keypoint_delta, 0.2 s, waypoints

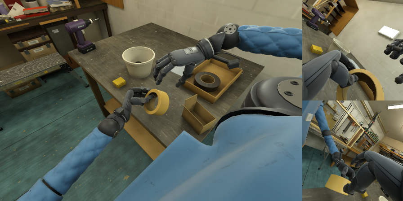R 62 311 359, -41 91 -9, -89 -42 -16, 67, tips 16 5 123, 27 88 125, 6 89 125, -16 89 121. L -5 414 402, 92 12 37, 36 11 -93, 7, tips 16 -30 123, 24 -53 124, 6 -55 124, -13 -48 121. Camera 552, 0 75 66, 100 0 0

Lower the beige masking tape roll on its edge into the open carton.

R501504501501501501495497495t500500500i500500500m500500500r500500500 L502504498500468507505471493t506466485i498520490m500512494r500503499
